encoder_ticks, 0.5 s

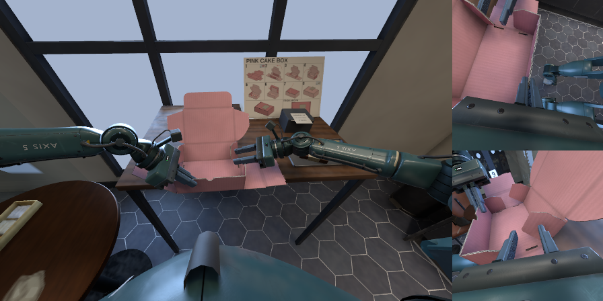R joints 67 55 -85 100 -38 32 -76, 492 -91 887, 21 90 -37, 97 -23 0, 43. L joints 102 49 -112 118 -67 42 -36, 389 62 899, -2 -61 -79, -100 3 0, 3. Torso joints 327. Base. Head -6 42. Camera 112 -9 1262, 74 -8 -67, -11 -99 0
2808,2679,1084,3181,1614,2411,1181,43,3205,2602,779,3391,1286,2529,1636,3,327,0,0,2048,1979,2525

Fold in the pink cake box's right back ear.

2828,2639,1068,3136,1629,2416,1175,42,3202,2600,782,3387,1293,2533,1626,0,328,0,0,2048,1979,2525
